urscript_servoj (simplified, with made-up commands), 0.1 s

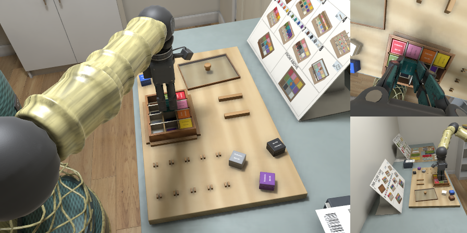R joints 133 48 55 119 114 76 69, 623 -199 80, -1 1 -100, -18 -98 -1, 32. Torso joints 443. Camera 499 -866 691, 15 69 -71, 95 -30 -10
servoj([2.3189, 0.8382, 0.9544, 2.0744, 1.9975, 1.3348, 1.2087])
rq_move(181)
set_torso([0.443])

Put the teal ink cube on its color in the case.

servoj([2.3151, 0.8393, 0.9506, 2.0774, 1.9905, 1.3286, 1.2102])
rq_move(254)
